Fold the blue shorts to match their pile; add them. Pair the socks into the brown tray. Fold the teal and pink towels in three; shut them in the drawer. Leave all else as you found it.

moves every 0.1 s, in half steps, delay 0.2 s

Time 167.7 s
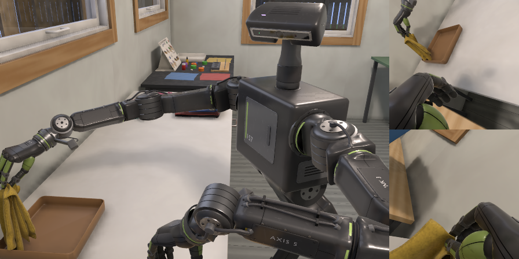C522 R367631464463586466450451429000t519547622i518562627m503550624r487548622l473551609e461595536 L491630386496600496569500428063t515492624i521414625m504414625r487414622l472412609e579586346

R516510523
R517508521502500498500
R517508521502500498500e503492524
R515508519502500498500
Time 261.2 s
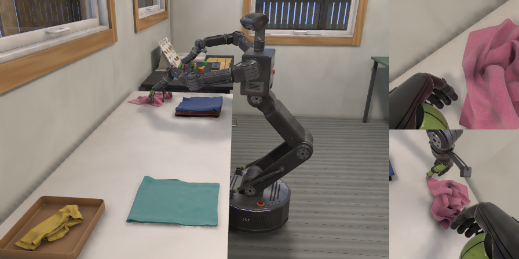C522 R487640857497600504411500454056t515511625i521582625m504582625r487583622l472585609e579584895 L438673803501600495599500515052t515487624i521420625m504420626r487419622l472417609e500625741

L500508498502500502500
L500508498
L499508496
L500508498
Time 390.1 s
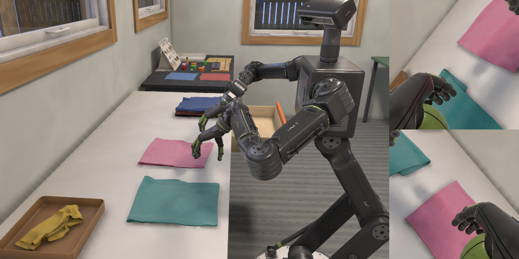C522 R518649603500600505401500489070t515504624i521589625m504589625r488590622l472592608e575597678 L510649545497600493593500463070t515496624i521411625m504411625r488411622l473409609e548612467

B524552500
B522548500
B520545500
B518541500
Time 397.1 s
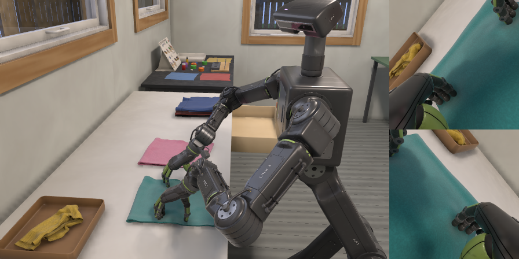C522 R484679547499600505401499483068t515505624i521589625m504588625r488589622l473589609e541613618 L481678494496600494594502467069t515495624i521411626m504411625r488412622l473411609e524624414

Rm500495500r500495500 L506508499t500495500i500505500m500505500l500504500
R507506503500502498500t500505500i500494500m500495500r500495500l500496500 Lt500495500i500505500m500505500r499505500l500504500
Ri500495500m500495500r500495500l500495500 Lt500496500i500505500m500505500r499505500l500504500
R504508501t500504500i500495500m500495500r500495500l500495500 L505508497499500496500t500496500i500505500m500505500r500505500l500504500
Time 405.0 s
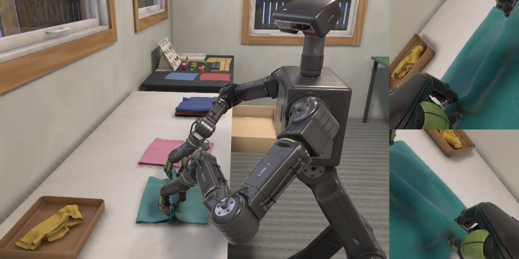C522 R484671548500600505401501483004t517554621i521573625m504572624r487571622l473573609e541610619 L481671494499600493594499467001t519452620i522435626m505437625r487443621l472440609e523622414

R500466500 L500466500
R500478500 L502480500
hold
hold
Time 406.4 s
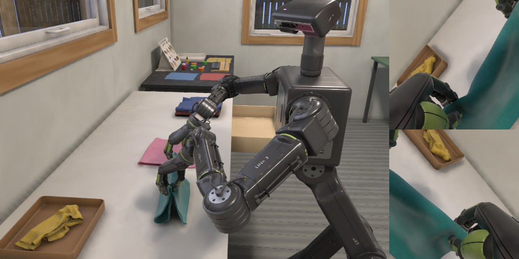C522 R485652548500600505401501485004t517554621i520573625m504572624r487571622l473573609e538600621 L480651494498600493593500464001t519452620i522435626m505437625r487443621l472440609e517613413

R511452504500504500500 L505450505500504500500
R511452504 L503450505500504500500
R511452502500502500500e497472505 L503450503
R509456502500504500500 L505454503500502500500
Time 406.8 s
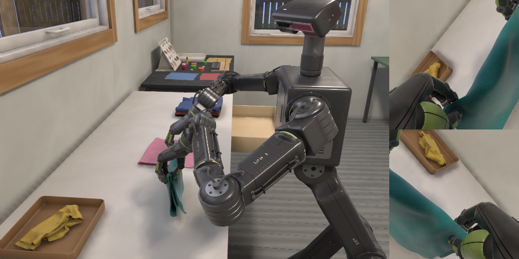C522 R487641548500600505401500487004t517554621i520573625m504572624r487571622l473573609e537596622 L481641495497600493593500462001t519452620i522435626m505437625r487443621l472440609e514609414

R506472501 L502470502500502500500
R504490499 L502490500
hold
hold
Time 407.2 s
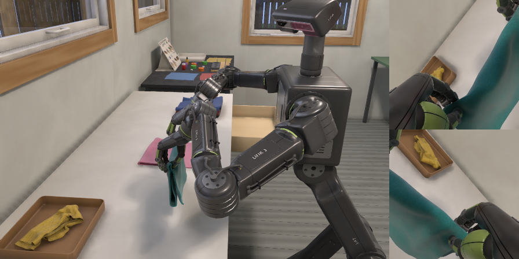C522 R488633548500600505401500489004t516554621i520573625m504572624r487571622l473573609e537591622 L481632496497600493592500461001t519452620i522435626m505437625r487443621l472440609e512605416

hold
hold
hold
hold
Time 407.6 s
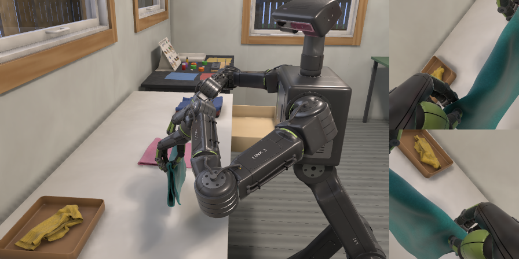C522 R488633548500600505401500489004t516554621i520573625m504572624r487571622l473573609e536591622 L481632496497600493592500461001t519452620i522435626m505437625r487443621l472440609e512605416

hold
hold
hold
hold
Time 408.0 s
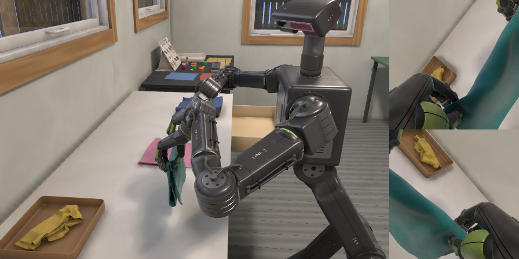C522 R488633548500600505401500489004t516554621i520573625m504572624r487571622l473573609e536591622 L481632496497600493592500461001t519452620i522435626m505437625r487443621l472440609e512605416

hold
hold
hold
hold
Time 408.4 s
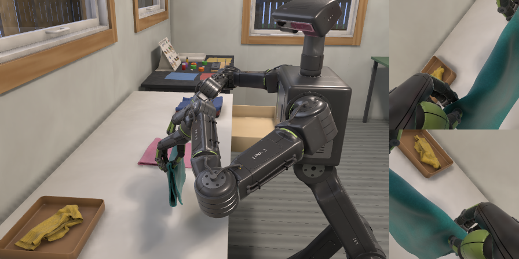C522 R488633548500600505401500489004t516554621i520573625m504572624r487571622l473573609e536591622 L481632496497600493592500461001t519452620i522435626m505437625r487443621l472440609e512605416

hold
hold
hold
hold
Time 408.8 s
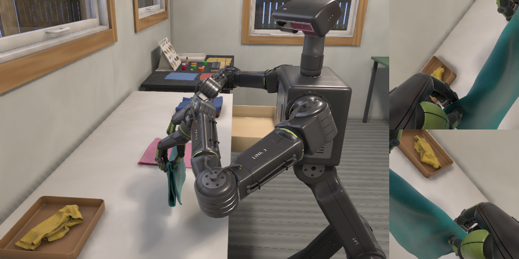C522 R488633548500600505401500489004t516554621i520573625m504572624r487571622l473573609e536591622 L481632496497600493592500461001t519452620i522435626m505437625r487443621l472440609e512605416

B499499500
B497495500
B493488500
B489480500
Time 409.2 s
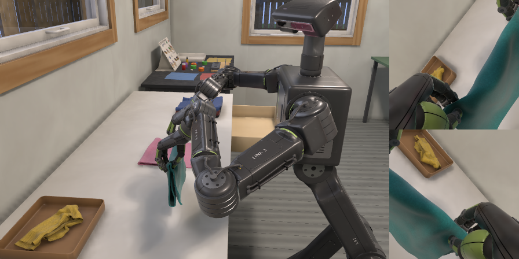C522 R488633548500600505401500489004t516554621i520573625m504572624r487571622l473573609e537591622 L481632496498600493592500461001t519452620i522435626m505437625r487443621l472440609e512605416

B485474499
B482468499
B479463499
B475457500
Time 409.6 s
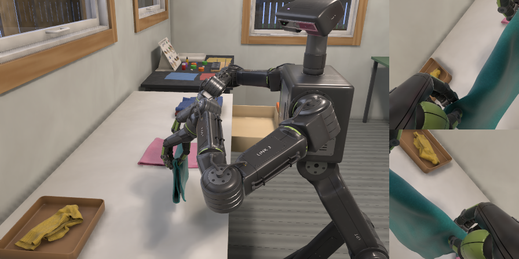C522 R493633555500600506401501489004t516554621i520573625m504572624r487571622l473573609e543591630 L486632503498600494592500461001t519452620i522435626m505437625r487443621l472440609e517605423

B472453500
B470449499
B469446499
B467442499
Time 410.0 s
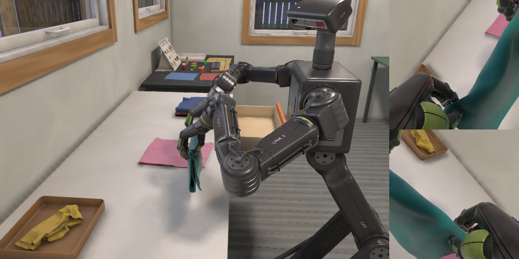C522 R506633572500600506401501489004t516554621i520573625m504572624r487571622l473573609e555591646 L499632519498600494592500460001t519452620i522435626m505437625r487443621l472440609e530605440

B466441499
B465439499
B465439499
B464438499
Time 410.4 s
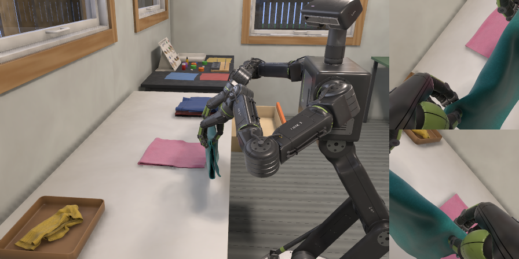C522 R524633595500600505401500490004t516554621i520573625m504572624r487571622l473573609e573591669 L517632543498600494592500460001t519452620i522435626m505437625r487443621l472440609e548605463

B465440499
B467442499
B468445499
B470448499
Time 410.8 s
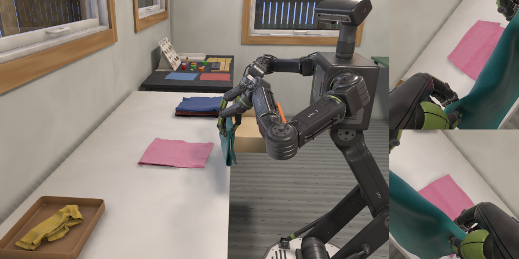C522 R544633620500600505400500490004t516554621i520573625m504572624r487571622l473573609e593591694 L536632568497600493592500460001t519452620i522435626m505437625r487443621l472440609e567605487

L502498498 B472452499
B475456499
B478462500
B481467500
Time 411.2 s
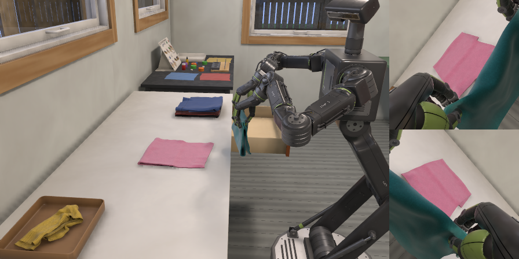C522 R560633642500600505400500490004t516554621i520573625m504572624r487571622l473573609e610591715 L553632589497600493591500460001t519452620i522435626m505437625r487443621l472440609e583605509

B484473500
B488479500
B492486500
B496493500
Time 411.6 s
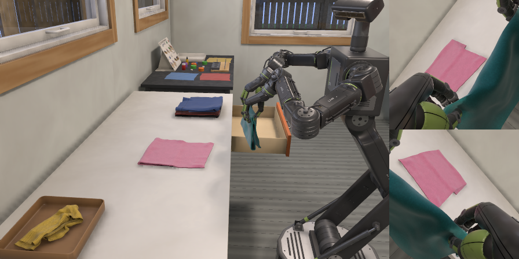C522 R571633656500600505400500490004t516554621i520573625m504572624r487571622l473573609e620591728 L563632603497600493591500459001t519452620i522435626m505437625r487443621l472440609e593605522

B499497499
B500494500
B500488500
B500481500
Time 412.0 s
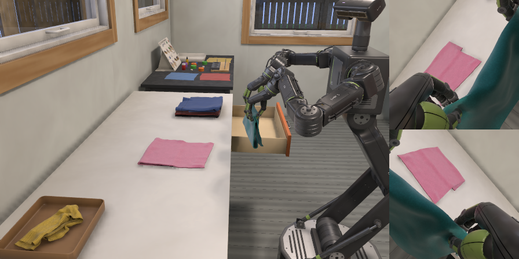C522 R574633659500600505400500491004t516554621i520573625m504572624r487571622l473573609e623591732 L566632607497600493591500459001t519452620i522435626m505437625r487443621l472440609e596605526

B500475500
B500468500
B500463500
B500458500
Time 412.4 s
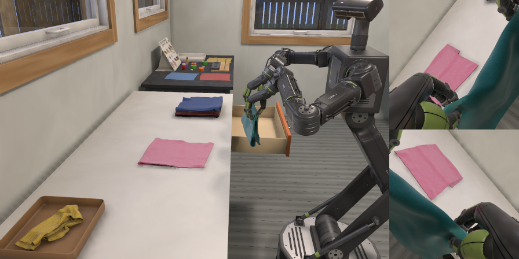C522 R575633666500600506400500491004t516554621i520573625m504572624r487571622l473573609e625591740 L567632614497600494591500459001t519452620i522435626m505437625r487443621l472440609e597605534

B499453500
B499449500
B500445500
B500441500
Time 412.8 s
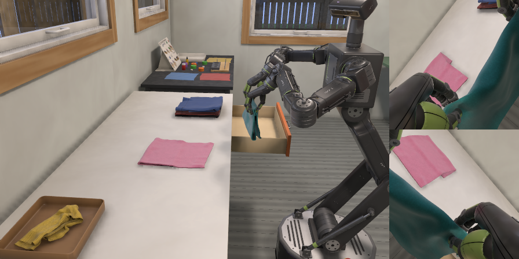C522 R578633684500600506400501491004t516554621i520573625m504572624r487571622l473573609e627591758 L570632631498600494591500459001t519452620i522435626m505437625r487443621l472440609e600605552

R501498504 B500439500
B500437500
B500435500
B499434500
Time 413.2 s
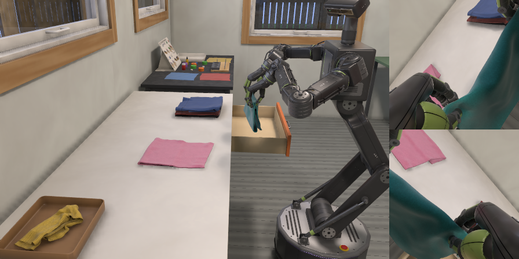C522 R582633709500600505400500491004t516554621i520573625m504572624r487571622l473573609e631591783 L574632657497600494591500459001t519452620i522435626m505437625r487443621l472440609e604605577

B499434500
B500435501
B500436500
B500437500
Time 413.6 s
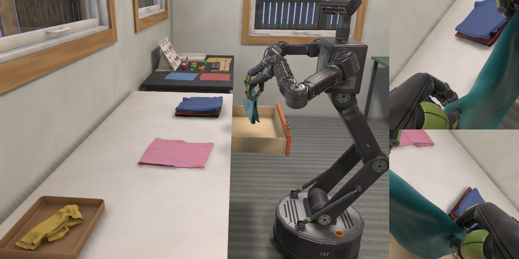C522 R586633738500600505400500491004t516554621i520573625m504572624r487571622l473573609e635591811 L578632686497600494591500459001t519452620i522435626m505437625r487443621l472440609e608605605

B500439500
B500443500
B499446500
B499450500
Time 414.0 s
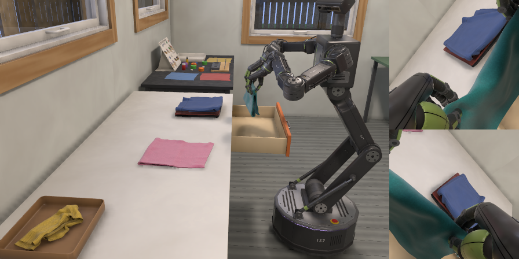C522 R590633766500600505400500490004t516554621i520573625m504572624r487571622l473573609e639591839 L582632713497600493591500460001t519452620i522435626m505437625r487443621l472440609e612605633

B500455500
B500459500
B500465500
B500470500
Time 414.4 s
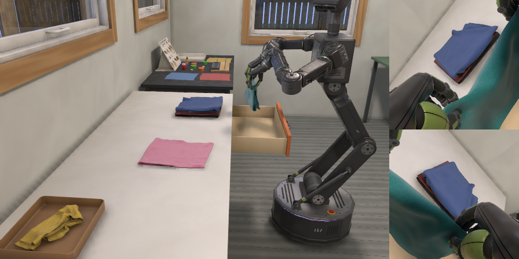C522 R594633788500600505400500490004t516554621i520573625m504572624r487571622l473573609e643591861 L586632735497600493591500459001t519452620i522435626m505437625r487443621l472440609e616605655

B500476500
B500482500
B500489500
hold
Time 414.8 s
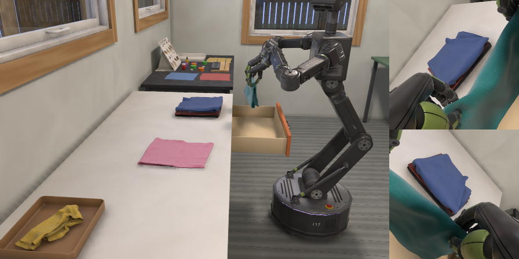C522 R595633801500600505400500490004t516554621i520573625m504572624r487571622l473573609e645591874 L588632749497600493591500460001t519452620i522435626m505437625r487443621l472440609e618605668

hold
hold
hold
hold
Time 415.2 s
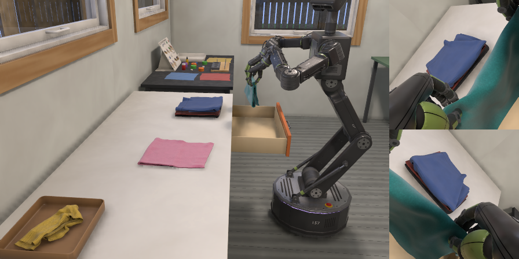C522 R596633804500600505400500490004t516554621i520573625m504572624r487571622l473573609e645591877 L588632751497600493591500459001t519452620i522435626m505437625r487443621l472440609e618605671

hold
hold
hold
hold
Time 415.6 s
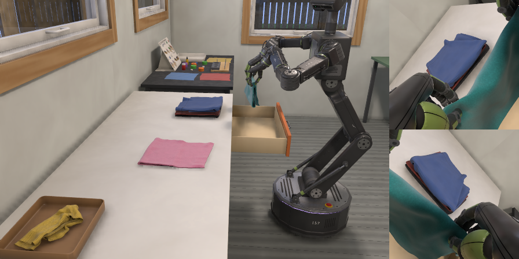C522 R596633804500600505400500490004t516554621i520573625m504572624r487571622l473573609e645591877 L588632751497600493591500460001t519452620i522435626m505437625r487443621l472440609e618605671

hold
hold
R488522501500500502500 L490522500500500502500
R474546502 L476546501
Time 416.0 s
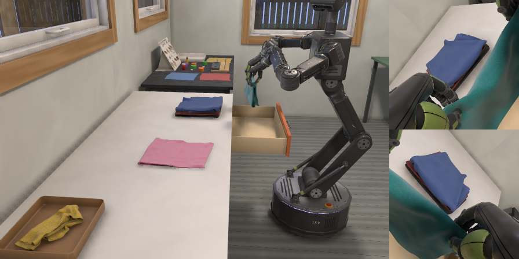C522 R596633804500600505400500490004t516554621i520573625m504572624r487571622l473573609e645591877 L588632751497600493591500459001t519452620i522435626m505437625r487443621l472440609e618605671

R467558501501498504500 L469558501501500504500
R467556501 L469556501501500506500
R469556501499498504500 L471554500
R469556501499500506500 L471554500501500504500
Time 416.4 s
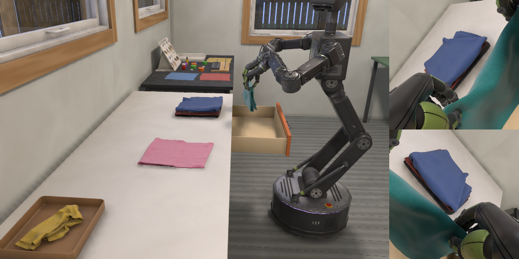C522 R591641804498600506401499490004t516554621i520573625m504572624r487571622l473573609e645596876 L583640751496600494591501459001t519452620i522435626m505437625r487443621l472441609e620609670

R468556503e498524490 L470554503501500506500
R470554503501498504500e495518489 L472554502
R478550501501498504500 L480552501501498504500
R488548501499500504500 L490548500
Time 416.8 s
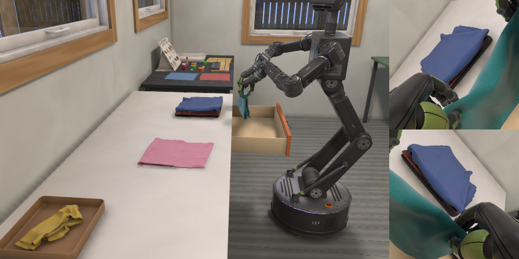C522 R583654804496600506401496489004t516554621i520573625m504572624r487571622l473573609e645602873 L576653752493600494591504460001t519452619i522435626m505437625r487443621l472441609e623614671

R494546501499500504500 L494546501501500504500
R494546501501500506500 L494544501501500506500e507514505
R492544502 L492544502499500506500
R492546502501502504500 L492546502
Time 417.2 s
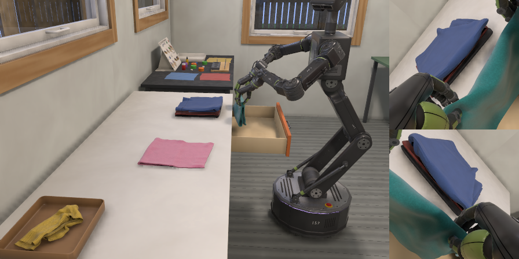C522 R579666804493600506401494488004t516554621i520574625m504572624r487571622l473573609e645607871 L572664752491599494592506460001t519452619i522435626m505437625r487443621l472441609e625619672

R492546502501502504500 L492546502501500504500
R496544501499500504500 L496542501
R506532501 L508532498
R518520498 L518520496500500502500
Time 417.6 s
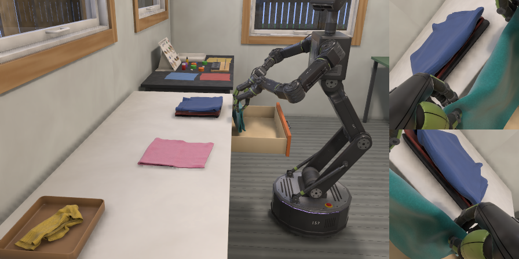C522 R577676805490599507401491489004t516554620i520574625m504572624r487571622l473573609e646613869 L570675752488599494591509460001t519452619i522435626m505437625r487443621l472441609e626623673

R522514497e504506501 L522514497
R524514497 L522514497
R522514497 L524516497
R522516497 L524514497
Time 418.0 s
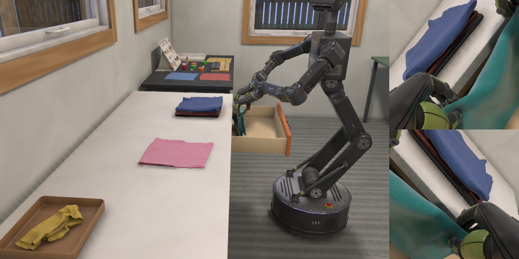C522 R580682804489599506401490489004t516554620i520574625m504572624r487571622l473573609e648616869 L572681752487599495591510460001t519452619i522435626m505437625r487443621l472441609e629626673

R524514497 L524512497
R528512496 L526512496
R528510496 L528512496
R526510498502500498500 L528510496500500498500
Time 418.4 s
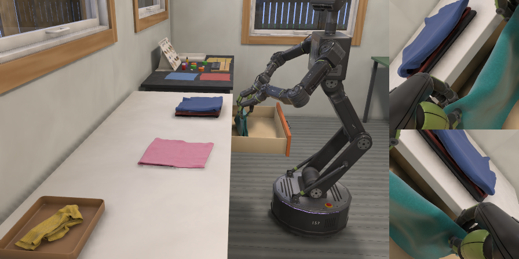C522 R584686804489599506401490489004t516554620i520574625m504572624r487571622l473573609e650618869 L577684751487599495591510460001t519452619i522435626m505437625r487443621l472441609e632628672

R528512498 L526510496e505500495
R526510496 L526510496
R526510496 L526510496
R528512496500500498500 L528512496500500498500
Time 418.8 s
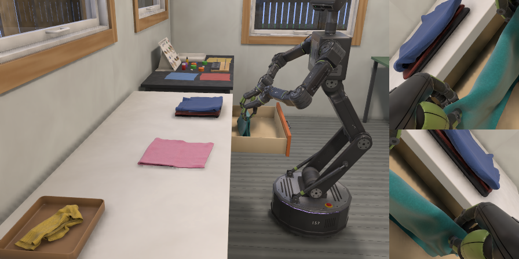C522 R590689803490599506401491489004t516554620i520574625m504572624r487571622l473573609e652620870 L583687750488599495591509460001t519452619i522435626m505437625r487443621l472441609e634629670

R526514496e504504501 L528514496
R526516496500500498500 L528516496500500498500
R526516496500500498500 L526516496500500498500
R526518496500500498500 L526518496500500498500
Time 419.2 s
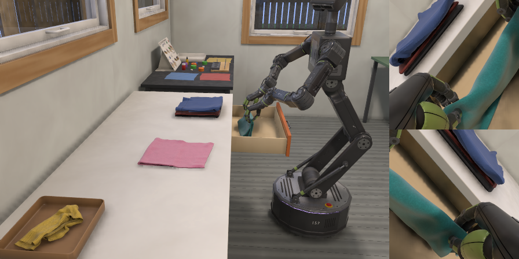C522 R596692802491599506401492489004t516554620i520574625m504572624r487571622l473573609e654622870 L588690749489599494591508460001t519452619i522435626m505437625r487443621l472441609e637630669

R526518496500500498500 L526518496500500498500
R526518496500500498500 L526518496500500498500
R526518496499500496500 L526518496500500498500
R526516496 L526516496500500498500
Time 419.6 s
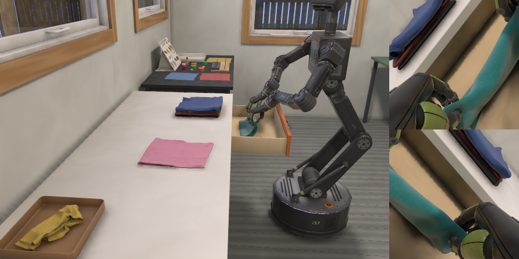C522 R601696801492600506401493488004t516554620i520574625m504572624r487571622l473573609e657625870 L594695749490599494592507460001t519452619i522435626m505437625r487443621l472441609e640632668

R516510498 L516510498
R506502501
hold
L502498500
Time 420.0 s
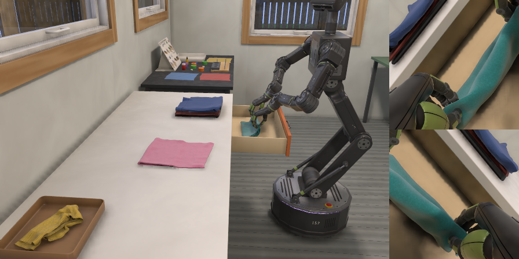C522 R606700801494600506401495488004t516554621i520574625m504572624r487571622l473573609e659627870 L599698748491599494592505460001t519452619i522435626m505437625r487443621l472441609e642634668

hold
hold
R504500499 L504500499
R506504499 L506502499
R508506498 L508506498502500498500
